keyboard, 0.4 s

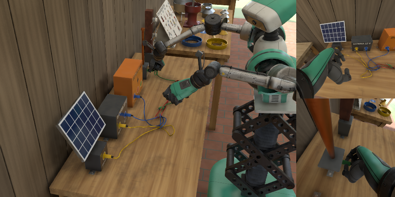R 15 947 1806, -42 91 -8, 34 24 91, 0, tips 15 36 105, 18 58 108, 7 45 63, -10 43 56, -22 41 51. L 116 728 1156, -8 91 42, 98 -1 20, 15, tips 17 -26 107, 17 -68 107, 6 -43 74, -10 -40 66, -21 -39 60. Base. Camera 1807, 0 53 85, 100 0 0

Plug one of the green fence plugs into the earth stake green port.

R> d1 w1 x1 L> x1
